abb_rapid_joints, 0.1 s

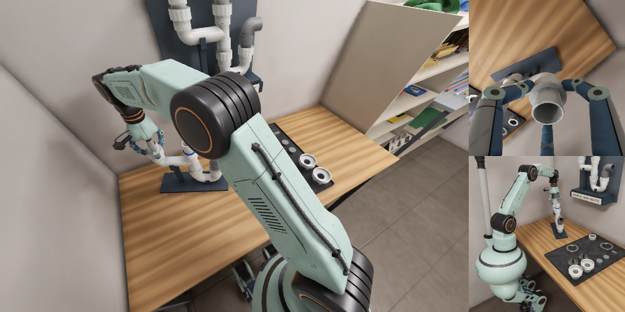R joints -25 34 64 -4 74 15, 537 251 246, -1 0 -100, 98 20 -1, 51, tips 0 -31 146, 29 18 146, -30 19 146. Torso joints 246. Base. Camera 41 174 708, 56 -30 -78, -47 -88 0
MoveAbsJ [-25.2,34.4,63.6,-4.0,74.1,14.7], vmax, fine, tool0;
g_MoveTo 50.8;
Set_thumb [0.0,-31.1,145.8];
Set_index [29.3,17.6,145.8];
Set_middle [-29.7,18.5,145.5];
Set_torso [246.0];
Set_base [0.0,0.0,0.0];

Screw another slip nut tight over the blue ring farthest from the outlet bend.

MoveAbsJ [-25.3,34.7,63.5,-4.1,73.8,44.9], vmax, fine, tool0;
g_MoveTo 36.2;
Set_thumb [0.0,1.2,130.6];
Set_index [-14.7,-4.4,116.8];
Set_middle [13.3,-3.4,117.5];
Set_base [0.2,0.0,0.0];
